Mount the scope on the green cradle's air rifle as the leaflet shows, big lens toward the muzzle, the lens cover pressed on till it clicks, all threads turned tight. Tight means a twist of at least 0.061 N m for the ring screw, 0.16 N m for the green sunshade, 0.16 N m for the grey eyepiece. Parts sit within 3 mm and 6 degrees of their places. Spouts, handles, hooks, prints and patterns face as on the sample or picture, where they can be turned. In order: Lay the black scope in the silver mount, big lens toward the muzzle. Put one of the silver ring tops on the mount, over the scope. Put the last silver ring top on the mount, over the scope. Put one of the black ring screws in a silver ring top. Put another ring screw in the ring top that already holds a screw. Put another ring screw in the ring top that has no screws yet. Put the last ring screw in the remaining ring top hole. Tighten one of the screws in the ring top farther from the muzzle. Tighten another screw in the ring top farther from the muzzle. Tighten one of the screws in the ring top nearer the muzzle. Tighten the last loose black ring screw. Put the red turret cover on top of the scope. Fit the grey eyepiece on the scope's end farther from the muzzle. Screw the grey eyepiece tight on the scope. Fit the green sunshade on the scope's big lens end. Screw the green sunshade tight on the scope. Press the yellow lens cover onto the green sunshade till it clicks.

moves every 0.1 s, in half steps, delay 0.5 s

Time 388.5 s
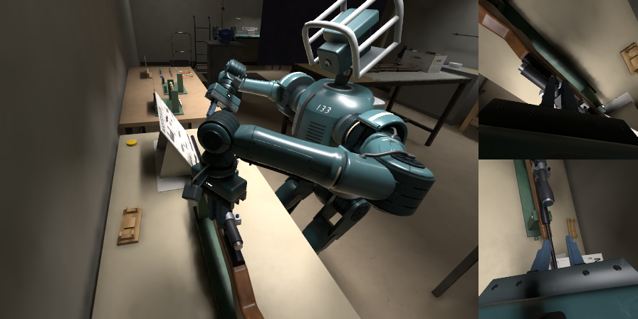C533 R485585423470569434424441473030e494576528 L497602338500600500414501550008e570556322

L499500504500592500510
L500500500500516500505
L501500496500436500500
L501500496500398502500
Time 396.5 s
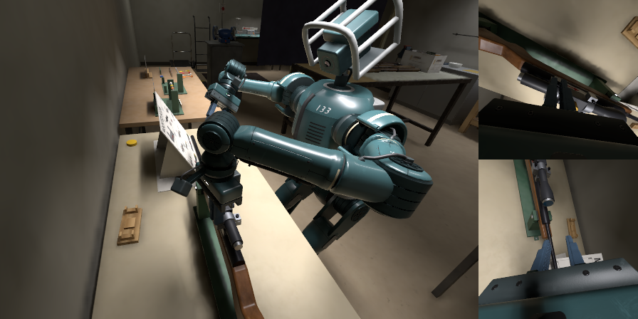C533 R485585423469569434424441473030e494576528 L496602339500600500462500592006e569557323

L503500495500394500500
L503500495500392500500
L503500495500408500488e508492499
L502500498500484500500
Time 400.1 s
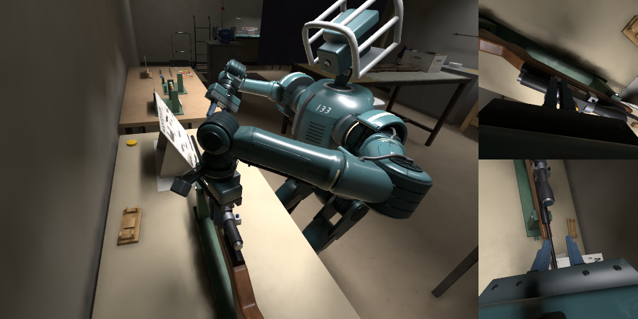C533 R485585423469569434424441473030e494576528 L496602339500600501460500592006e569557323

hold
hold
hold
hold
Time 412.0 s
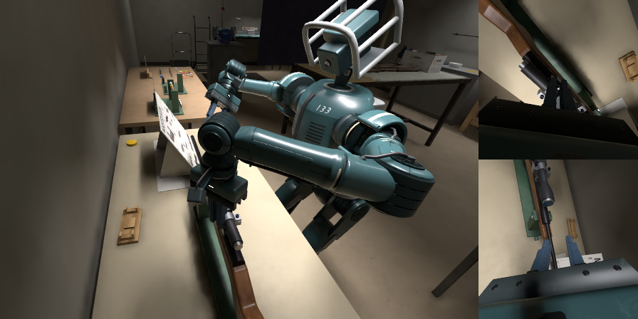C533 R485585423469569434424441473030e494576528 L497602338500600500420500560007e570557322

L500500500502514500506
L501500496500438500500
L501500494500404500500
L501500496500398500500
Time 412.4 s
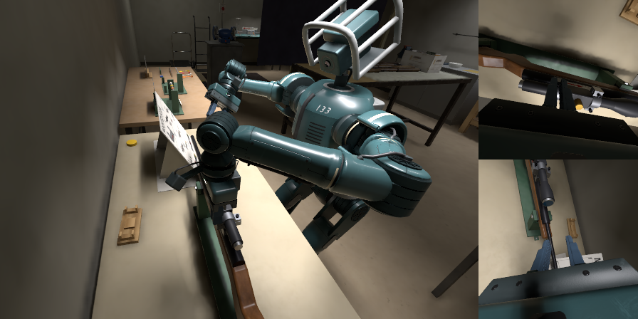C533 R485585423469569434424441473030e494576528 L496602339500600500483500599006e569557323

L503500495500398500500e506490499
L503500495500412500488
L502500500500484500500
L497500505500562500500
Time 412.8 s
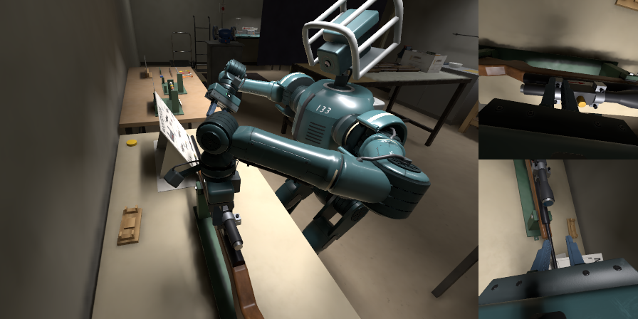C533 R485585423469569434424441473030e494576528 L496602339500600500459500591012e569558323

L497500505500596500500
L497500507500602500500
L499500506500602500500
L499500506500588500510e498496502
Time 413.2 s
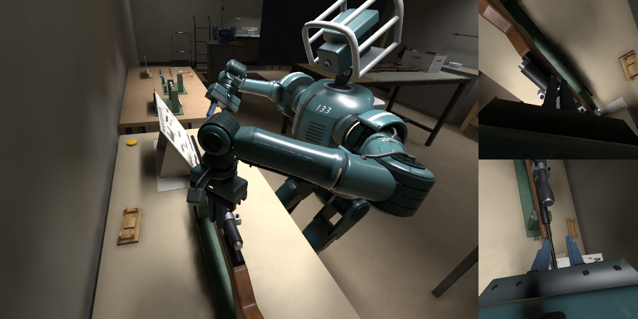C533 R485585423469569434424441473030e494576528 L497602338500600500420500560007e570556322

L500500502500516500506
L501498496500440500500
L501500494500404500500
L503502493500396500500
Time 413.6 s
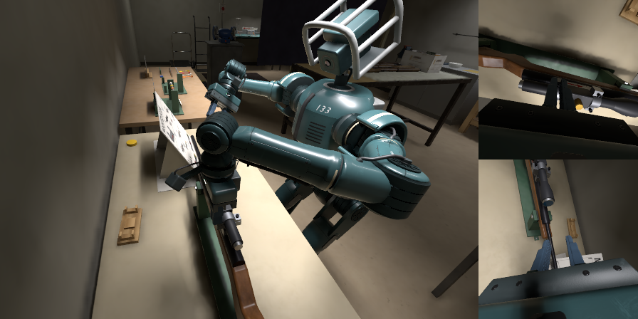C533 R485585423470569434424441473030e494576528 L496602339500600500483500599006e569558323

L503500495500396500500
L504498497500412502488
L500500500500484500500
L496500503500562500500
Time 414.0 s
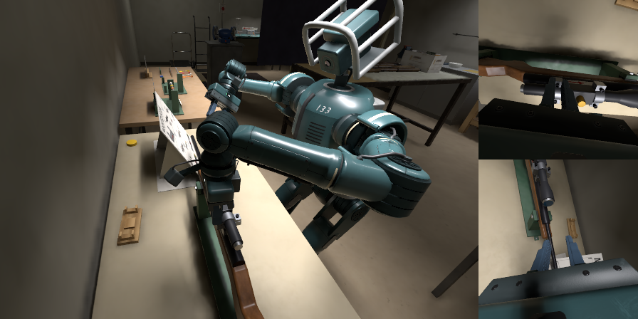C533 R485585423469569434424441473030e494576528 L496602339501600500459500591012e569557323

L497500505500596500500
L497500507500602500500e494498503
L499500506500602500500
L499500506500588500510
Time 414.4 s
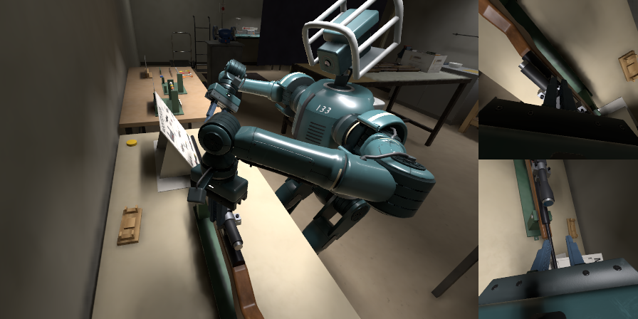C533 R485585423469569434424441473030e494576528 L497602338500600500420500560007e570557322

L500500500500516500506
L499500496502440500500
L501500494502404500500
L503500495500396500500
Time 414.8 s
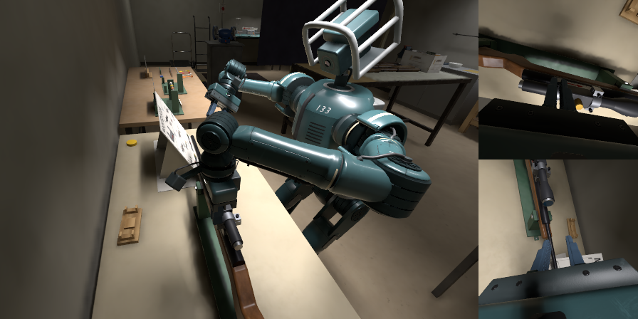C533 R485585423469569434424441473030e494576528 L496602339500600500483500599007e569557323

L503500495498398500500
L503500495500414500487e506492499
L502500498500484500500
L496500503500560500500
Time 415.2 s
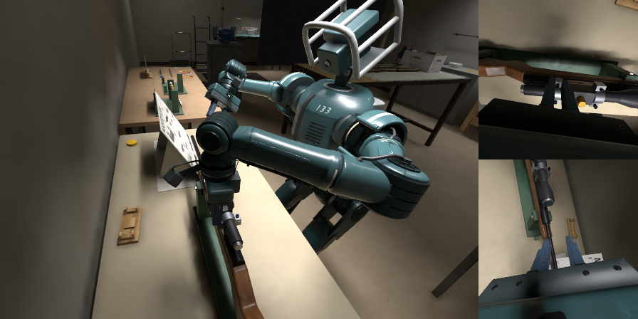C533 R485585423469569434424441473030e494576528 L496602339501600500459500591013e569558323

L497500505500596500500
L497500507500596500500
L499500504500558500500
L500500502500520500500
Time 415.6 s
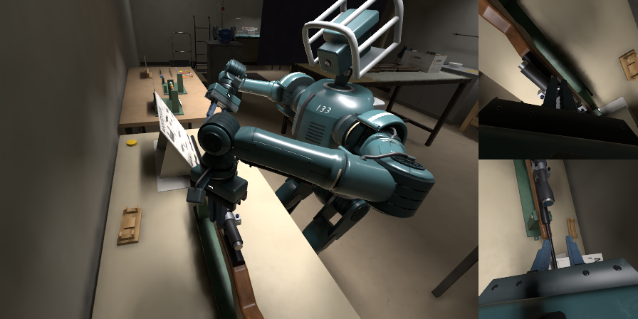C533 R485585423469569434424441473030e494576528 L497602338500600500420500561007e570557322

hold
hold
hold
hold
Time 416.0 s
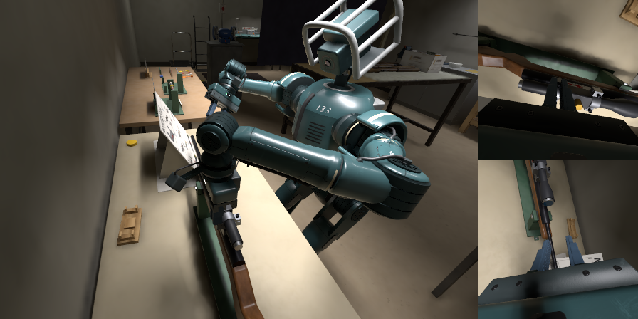C533 R485585423470569434424441473030e494576528 L496602339500600500469500595007e569558323

L500500502500542500500
L501500504500572500510e500500500
L500500502500514500505
L501500496500438500500
L499500496502404500500
L501500496502398500500
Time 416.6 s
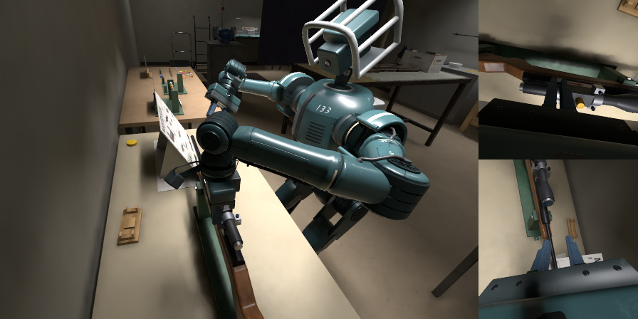C533 R485585423469569434424441473030e494576528 L496602339500600500475500597007e569558322

L503500495500400500500e508490499
L503500495498414500488
L502500498500484500500
L496500503500560500500
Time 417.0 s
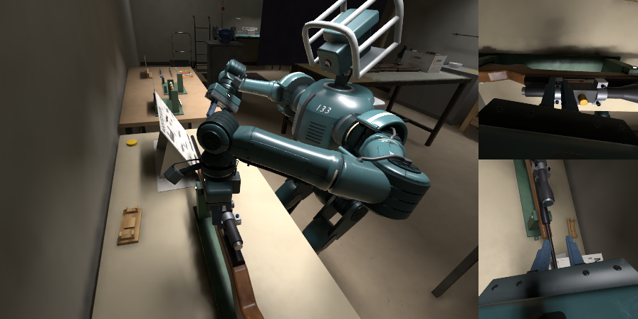C533 R485585423469569434424441473030e494576528 L496602339500600500468500595012e569558322

L497500505500596500500
L497500507500602500500
L499500506500602500500
L499500506500586500510e496498503
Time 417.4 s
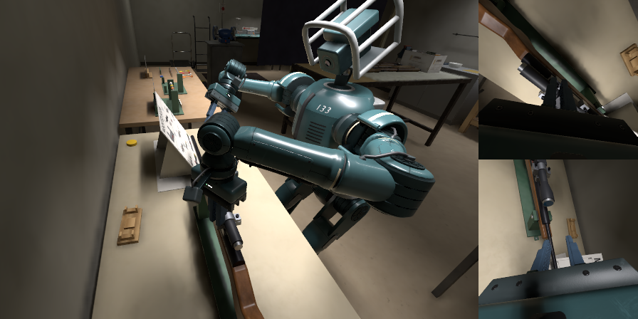C533 R485585423469569434424441473030e494576528 L497602338500600500418500557007e570557322

L500500500500514500505
L501500496500440500500
L501500494500406500500
L501500496500398500500
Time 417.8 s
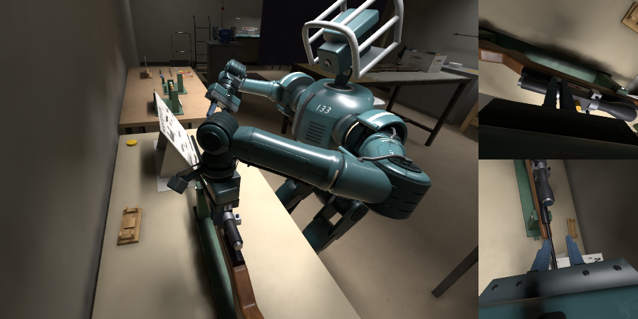C533 R485585423470569434424441473030e494576528 L496602339500600500474500597007e569558322

L503500495500398502500
L503500495500412502488
L502500498500484500500
L496500503500562500500e494496503
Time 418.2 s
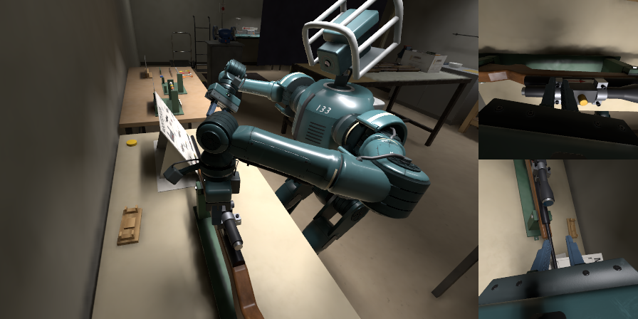C533 R485585423469569434424441473030e494576528 L496602339501600500469500595012e569557323

L497500505500596500500
L497500507500600500500
L499500506500600500500
L499500506500588500510
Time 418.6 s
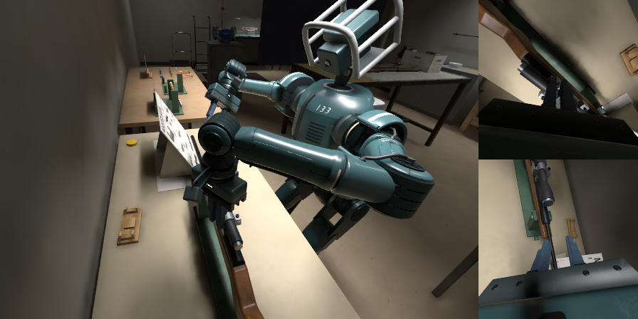C533 R485585423469569434424441473030e494576528 L497602338500600500418500557007e570557322

L500500502500516500506
L501500496500440500500
L501502494500406500500e506492499
L501500494500398500500
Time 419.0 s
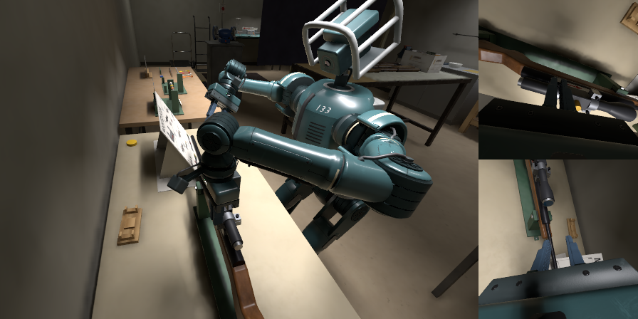C533 R485585423470569434424441473030e494576528 L496602339500600500473500596006e569558322

L503498495500398500500
L504500497500414500488
L500502500500484500500
L496500503500560500500
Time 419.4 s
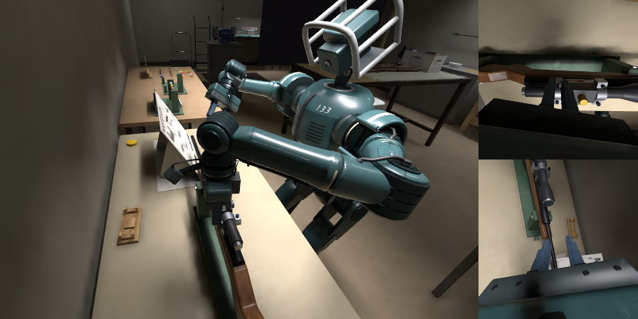C533 R485585423469569434424441473030e494576528 L496602339500600500469500595012e569558322

L497500505500596500500e496498503
L497500507500602500500
L499500506500600500500
L499500506500586500510
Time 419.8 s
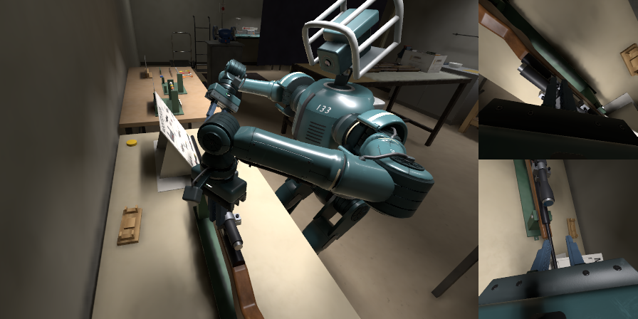C533 R485585423470569434424441473030e494576528 L497602338500600500418500557007e570557322

L500500502500516500506
L501500496502440500500
L501500496502404500500
L501500494500398500500
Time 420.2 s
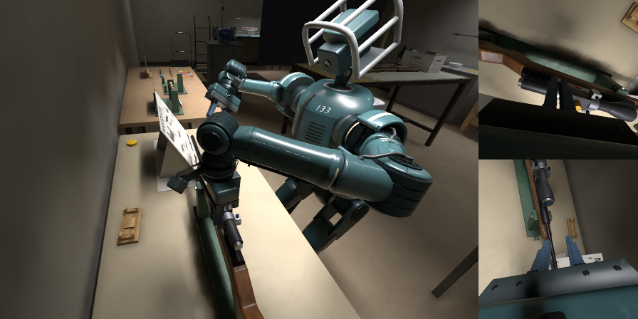C533 R485585423469569434424441473030e494576528 L496602339500600500474500597006e569558323

L503500495500400500500e506490499
L503500495500414500488
L502500500500484500500
L496500503500560500500
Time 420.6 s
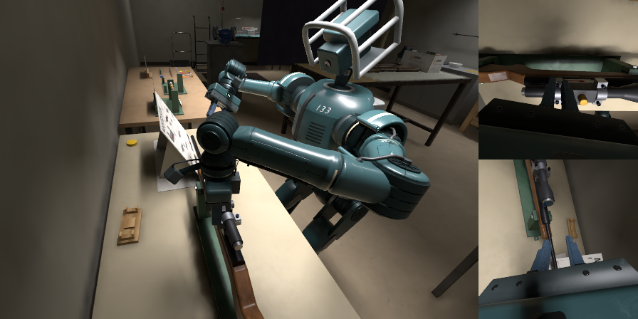C533 R485585423469569434424441473030e494576528 L496602339500600500469500595012e569558322

L497500505500596500500
L497500507500602500500
L499500506500600500500
L499500506500586500510
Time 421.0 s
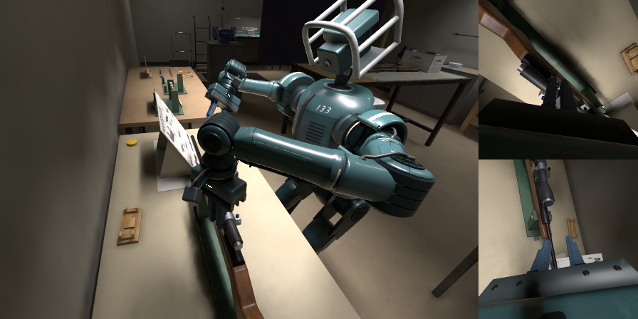C533 R485585423469569434424441473030e494576528 L497602338500600500418500557007e570557322

L500500502500514500506e500492502
L501500496500440500500
L501500494500406500500
L501500494500400500500
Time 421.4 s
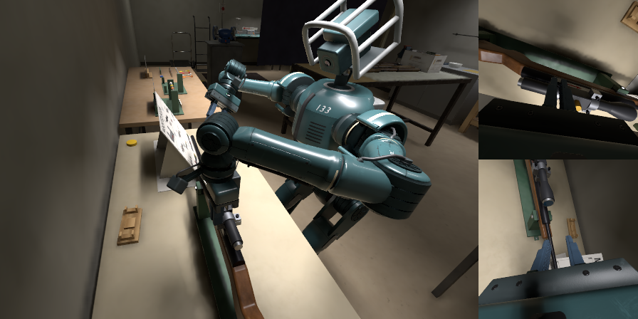C533 R485585423470569434424441473030e494576528 L496602339501600500474500597006e569558322

L503500495500400502500
L504500497500414500488
L502500500500484500500
L496500503500560500500
